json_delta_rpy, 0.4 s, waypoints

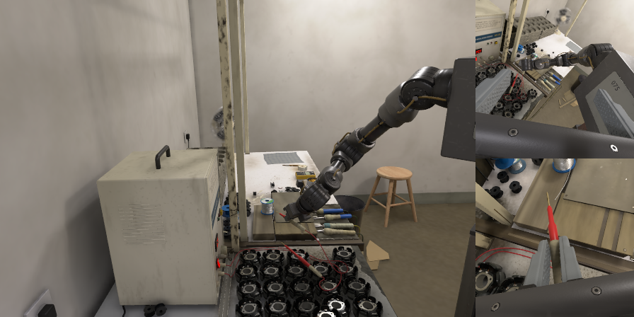R 257 -616 134, -20 -68 -70, -96 29 0, 14. L 424 39 720, -36 -87 -32, -93 30 23, 110. Camera 1141 86 734, -64 -71 -30, -73 68 -5

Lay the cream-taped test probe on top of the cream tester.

{"right": {"position": {"x": 74.7, "y": 22.5, "z": 123.3}, "rotation": {"roll": -0.2, "pitch": -2.1, "yaw": 23.1}, "grip": 0.00}, "left": {"position": {"x": 0.1, "y": -0.1, "z": 0.3}}}
